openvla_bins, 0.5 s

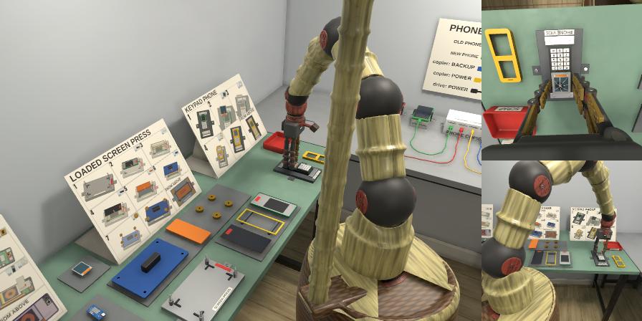R 202 0 1613, 1 85 52, -50 46 -74, 49. Base. Camera 1749, 0 -85 -53

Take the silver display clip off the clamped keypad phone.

128 128 128 128 128 128 63 128 128 128
